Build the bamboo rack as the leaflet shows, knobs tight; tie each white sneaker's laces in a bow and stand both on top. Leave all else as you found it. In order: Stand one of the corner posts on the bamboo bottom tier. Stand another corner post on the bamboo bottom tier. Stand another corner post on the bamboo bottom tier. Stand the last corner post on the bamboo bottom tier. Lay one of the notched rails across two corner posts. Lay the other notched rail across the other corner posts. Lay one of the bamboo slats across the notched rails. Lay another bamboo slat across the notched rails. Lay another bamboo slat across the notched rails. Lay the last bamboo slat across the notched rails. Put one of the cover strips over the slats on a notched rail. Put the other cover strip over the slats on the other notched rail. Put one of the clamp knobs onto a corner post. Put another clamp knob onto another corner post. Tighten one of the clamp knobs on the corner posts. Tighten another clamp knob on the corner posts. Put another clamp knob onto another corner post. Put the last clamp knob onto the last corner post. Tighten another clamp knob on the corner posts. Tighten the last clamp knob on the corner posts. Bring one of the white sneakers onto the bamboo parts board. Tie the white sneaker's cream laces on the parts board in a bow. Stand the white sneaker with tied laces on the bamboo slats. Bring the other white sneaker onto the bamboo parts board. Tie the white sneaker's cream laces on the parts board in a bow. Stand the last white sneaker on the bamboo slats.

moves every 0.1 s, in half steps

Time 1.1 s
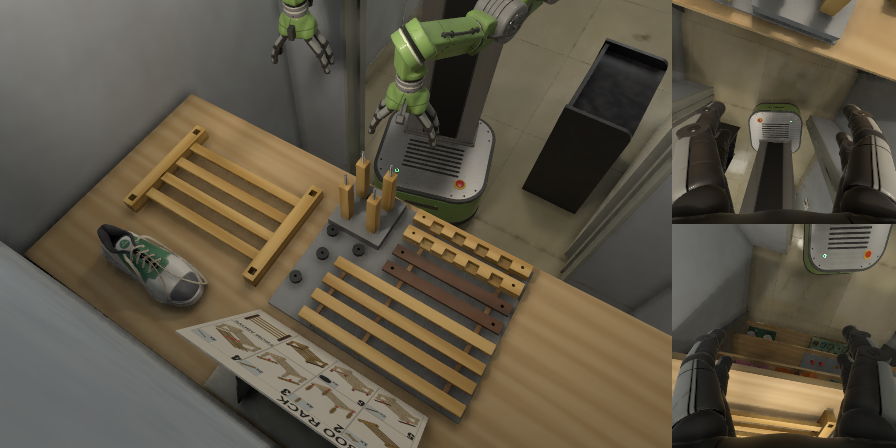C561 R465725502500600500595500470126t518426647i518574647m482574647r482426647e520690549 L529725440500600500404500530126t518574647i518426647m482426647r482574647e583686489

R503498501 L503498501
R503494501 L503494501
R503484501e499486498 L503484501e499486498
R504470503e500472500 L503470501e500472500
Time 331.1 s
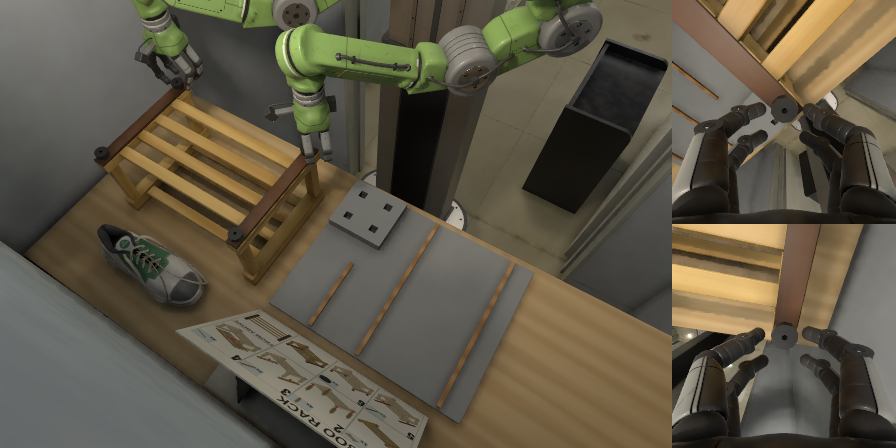C561 R396704467500600500405500532041t518472647i518528646m482527646r482473647e468666480 L478704412500600500476500597040t519528646i518472646m482472647r482527646e552661425

R490500503500406500500 L496498513501406502500
R487498500500390500500 L492500515500390500500
R486498498500384500500e491488500 L489500513500384500500e487506500
R487498493500384500500e490480498 L487498509500384500500
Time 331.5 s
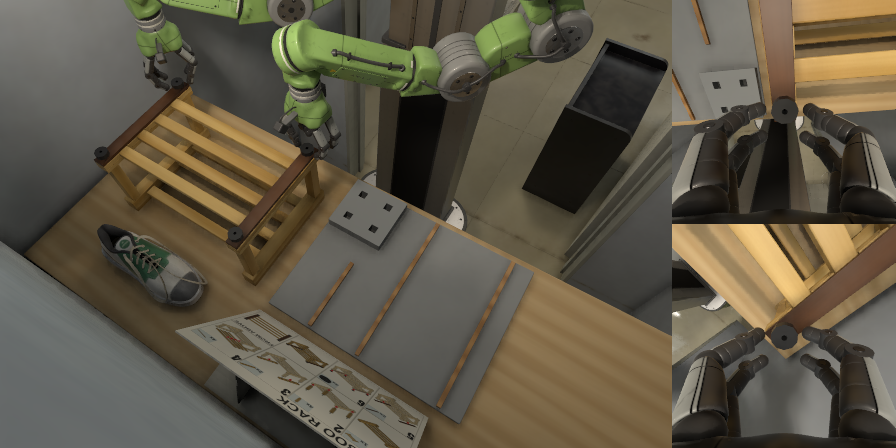C561 R392704467500600500409500459041t518472647i518528646m482527647r482473647e465662480 L476704415500600500416500554040t519528646i518472646m482472647r482527646e549664425

R488498490501384502500e492480497 L488498506498384501500
R493498486499384503500 L486500503499384503500
R497498486498382501500 L486500498501382502500
R499496485500384500500 L487496493501384502500
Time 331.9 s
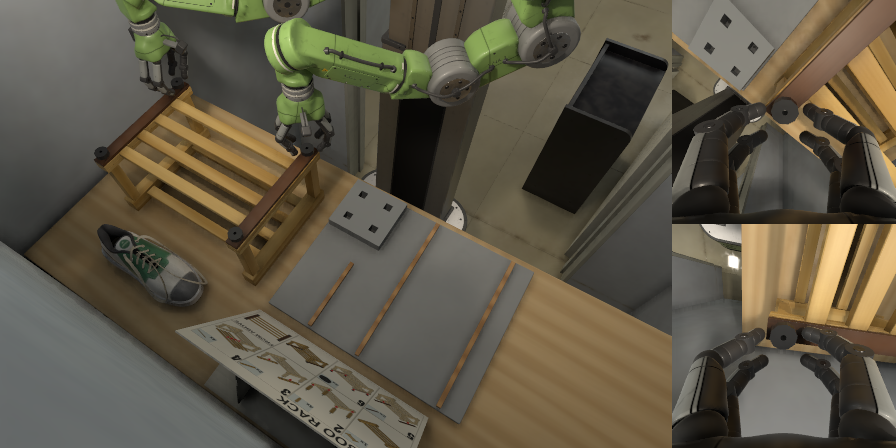C561 R390704464500600500472500404041t518472647i518528646m482527647r482473647e464658479 L472704415500600500404500472040t519528646i518472646m482472647r482527646e545668425

R501496484501384502500 L488498490500384500500
R505496484500384500500e495518494 L490500489500384500500e491476496
R511498486500384500500e497528495 L494500488500384500500
R512498485498382501500 L497498486499382503500
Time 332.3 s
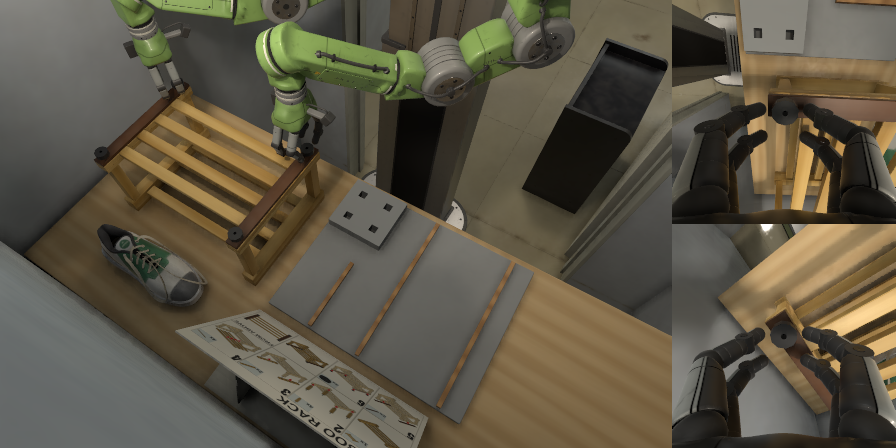C561 R390704461500600500553500415041t518472647i518528646m482527647r482473647e463659478 L470704413500600500457500410040t519528646i518472646m482472647r482527646e542666424

R517500489500382500500 L500498482499382503500
R518496491500382500500 L502496486501404502500
R520498494500384500500 L503500494500450500500
R520498499498384501500 L504500498
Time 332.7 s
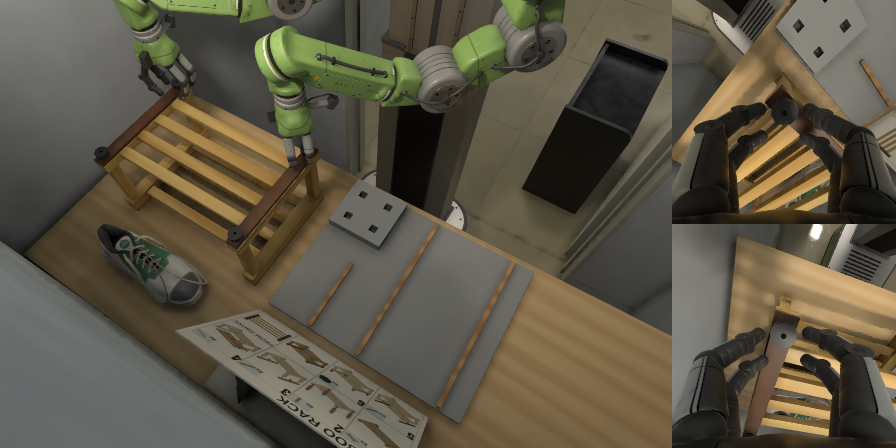C561 R393704458500600500599500485041t518472647i518528646m482527647r482473647e466656478 L469704410500600500521500402040t519528646i518472646m482472647r482527646e540669423

R520498503498384501500
R519498506501390502500
R515500508501404502500
R512500505500430500500e497544499 Le513460503
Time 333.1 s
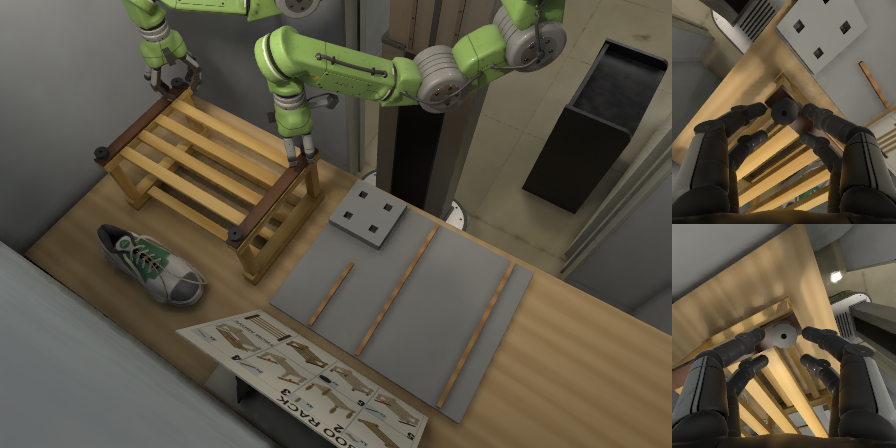C561 R397704459500600500580500560041t518472647i518528646m482527647r482473647e470656479 L469704410500600500521500402040t519528646i518472646m482472647r482527646e540669423

R506498503500466500500
hold
hold
hold
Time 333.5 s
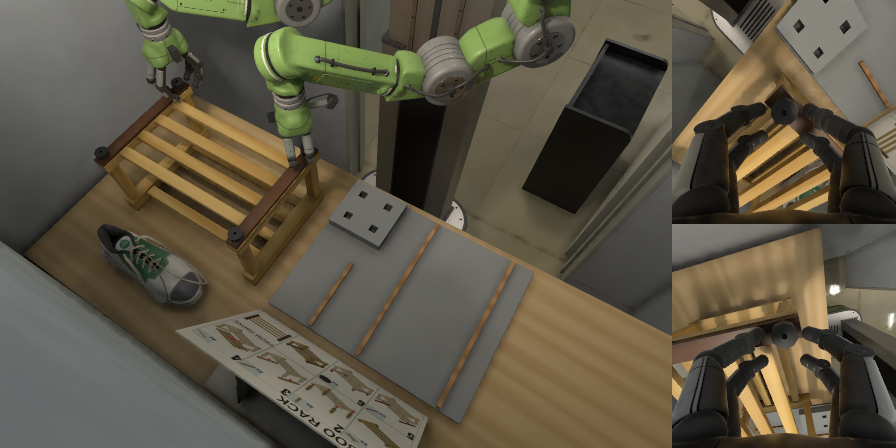C561 R397704460500600500570500571041t518472647i518528646m482527647r482473647e469661479 L469704410500600500521500402040t519528646i518472646m482472647r482527646e542664424

Rt500506500i500496500m500495500r500505500 Lt500495500i500504500m500505500r500495500
Ri500490500 Lt500490500i500510500
Rt500505500m500495500r500506500 Lt500495500i500506500m500505500
Rt500506500i500495500m500495500r500506500 Lt500495500i500504500m500505500r500495500
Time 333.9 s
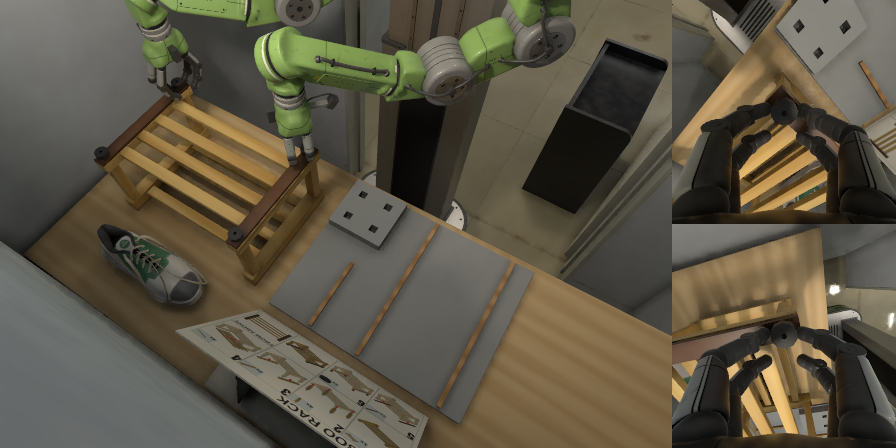C561 R397704460500600500570500571027t518478647i518521647m482523647r482478647e469661479 L469704410500600500521500402028t519521647i518478647m482477647r482523646e542664424

Ri500501500m500495500 Lt499500500i500499500m500505500r500495500
Rt500505498i500492497m500493498r500508497 Lt500496499i500506499m500506499r500495499
Rt500511495i500481493m500485494r500516493 Lt500486495i500521492m500519492r500482493
Rt500514494i500476491m500482492r500519492 Lt500483493i500525490m500522490r500479491
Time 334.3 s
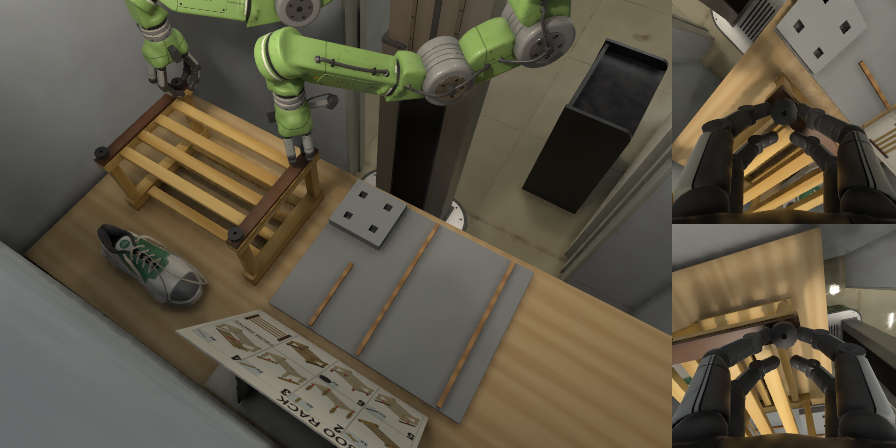C561 R397704460500600500570500571023t518481646i518520646m482511643r482490643e469661479 L469704410500600500521500402024t519519646i518480646m482491643r482510643e542664424

R502498499500512500500t500512495i500479492m500487494r500513495 L504498503500512500500t500488495i500519493m500511495r500489495
R498498496500538500500t500514495i500478492m500493498 L503498505500538500500t500490496i500516494m500500501r500499500
R493498495500566500500t500513495i500481493m500496499r500503499 L504498512500568500500t500492497i500514495m500498501r500502501
R490498494500594500500t500512496i500482494m500497500r500502500 L504498516500594500500t500493497i500512496m500497501r500503501
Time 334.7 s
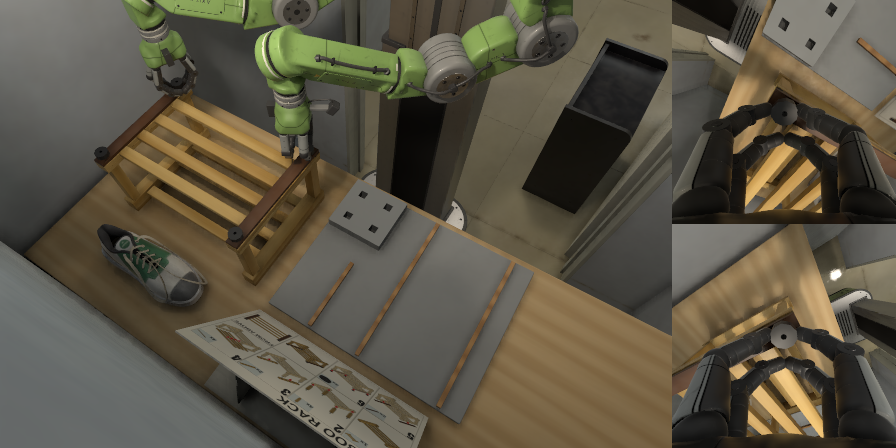C561 R396704459500600500590500543022t518481646i518519646m482507642r482494642e468663479 L470704412500600500486500401024t519520646i518480646m482493642r482508642e543663424

R487498496500610500500t500510497i500484495m500499500r500501500 L506498517500610500500
R487498500500616500500t500509497i500486495m500500501r500499500 L511498517500616500500t500491497i500514496m500500499r500500499
R487498505500616500500t500508498i500487497m500502501r500498501 L515498515500616500500t500488496i500517494m500504498r500496498
R488498506500618500500t500507498i500489497m500503501r500496502 L515498512500618500500t500485495i500521492m500508497r500492497e513494504
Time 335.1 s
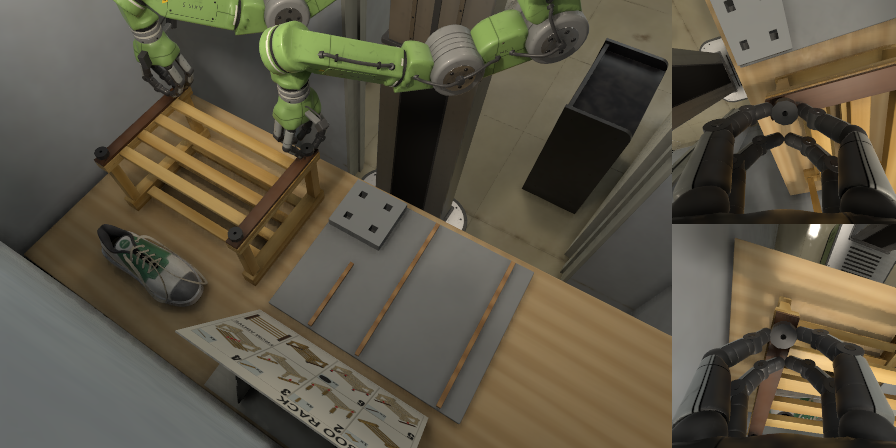C561 R392704459500600500592500461023t518480647i518519647m482508643r482493643e463667477 L471704415500600500417500444024t519520646i518480646m482493641r482508641e546660425

R489498510500618500500t501506498i500491498m500504501r500496502e487510497 L518498509499618498500t499485494m500507497e513504503
R491498514500616500500t501505499i500493498m500505502r500495502e494498501 L522498507499616498500t499484494i500522491m500507497r500493497e513506503
R493498517500616500500t501504499i500494499m500505502r500495502e496492502 L521498502500616500500t500485495i500520492m500505498r500495498e514504502
R498498517500616500500t500504499i500494498m500504501r500496501 L520498499500618500500t500486495i500519493m500504499r500496499e514504502
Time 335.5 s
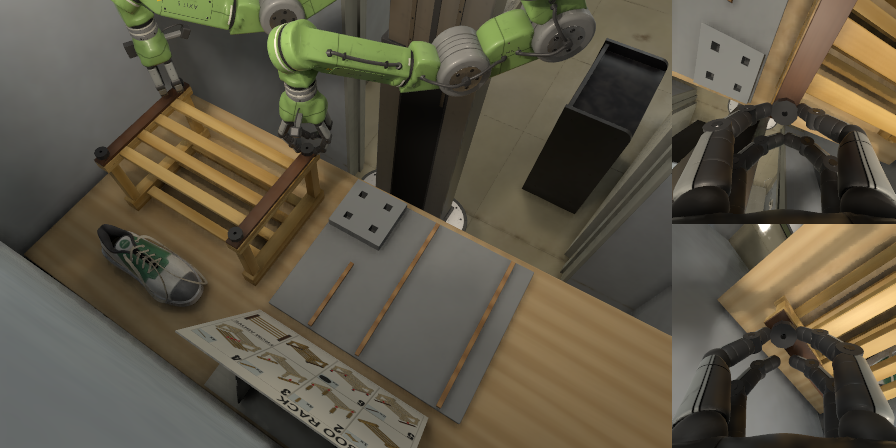C561 R390704462500600500531500405024t519480647i518520647m482514645r482487645e461667478 L475704415499600500403499526023t519520646i518480646m482494641r482507641e549661426

R501500520500618500500t500503499i500495499m500503501r500497501e496506502 L521498496500618500500t500487496i500517494m500502500r500498500e512502501
R505500518500618500500m500503500r500498500e499500503 L519498493499618498500t500488496i500516494m500501500r500499500e509502500
R509498518500618500500t500504499i500493498m500501500r500500499e504496503 L517500489499616498500t500490497i500514495m500500501r500500501e506502499
R513500516501618502500t500505498i500492497m500498499r500502499e506498503 L513500486499616498500t500491497i500513496m500498501r500502501e505498497
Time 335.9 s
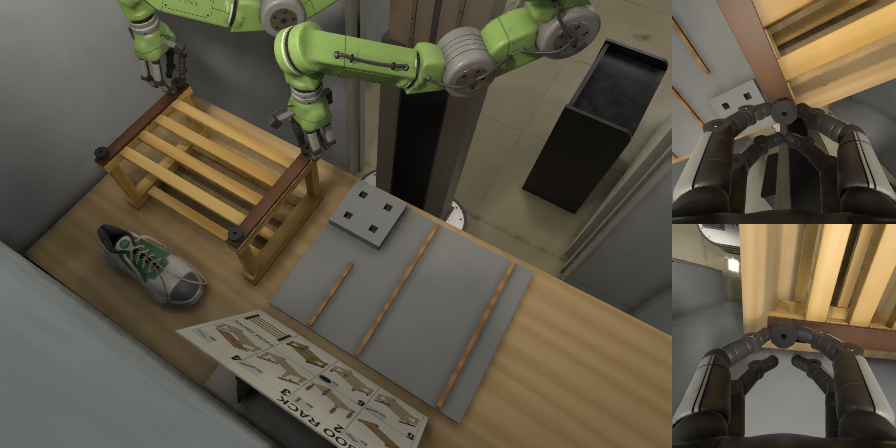C561 R390704465501600500448500415024t518480647i518520647m482516645r482485645e461667479 L478704413500600500456500590024t519520646i518480646m482493643r482508643e551661426

R515500515501616502500t500507498i500489497m500495499r500504499 L510500488500596500500t499492498i500511497m500497501r500503501
R517500511500616500500t500508497i500488496m500494498r500505498 L508500494500550500500t499494498i500509497m500495501r500504501
R520498508500618500500t500508497i500487496m500495498r500505498 L505500497500516500500t499495498i500508497m500495501r500505501
R520498503500618500500i500488496m500498499r500502499 Lt500495499i500508498m500496502
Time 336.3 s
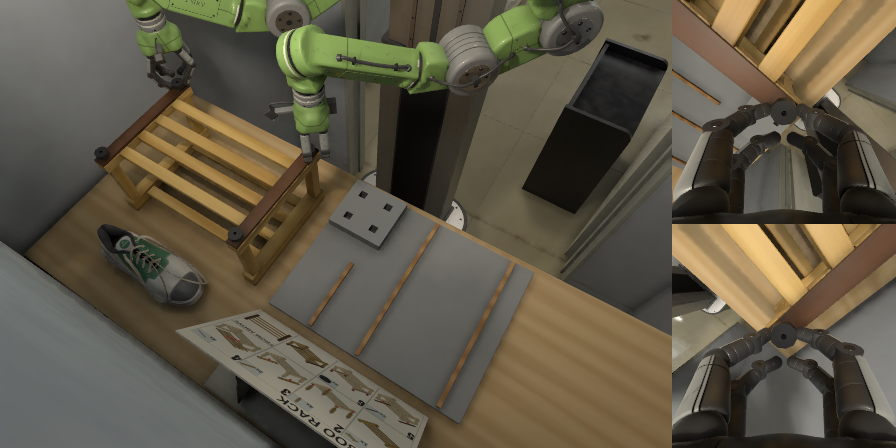C561 R393704467500600500404500473023t518481647i518520647m482511644r482490643e464669480 L478704412500600500488500599025t518520647i518479647m482489644r482511644e552660425

R519500502500608500500t500507498i500489496 Lt500494498i500510497m500499500r500502500
R517498498500588500500t501506498i500490497m500501501r500499501 Lt500491497i500514495m500504498r500496498
R512498498500562500500m500502501 Li500515495m500506498r500495498
R506498499500530500500r500499501 Lt500490497i500516495m500505498r500495499
